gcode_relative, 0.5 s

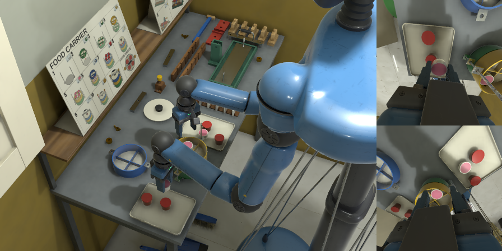R 514 -40 958, 0 0 -100, -40 -92 0, 54. L 454 192 925, 0 1 -100, 5 -100 -1, 39. Base. Camera -142 965 2315, 36 -56 -74, -84 -54 0

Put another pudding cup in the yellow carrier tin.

T1 G91 G1 X8.2 Y-43.1 Z-19.3 A0.1 B0.1 C37.8 S54.1
T2 G91 G1 X52.4 Y-97.4 Z31.1 A-0.1 B-0.2 C25.2 S35.1
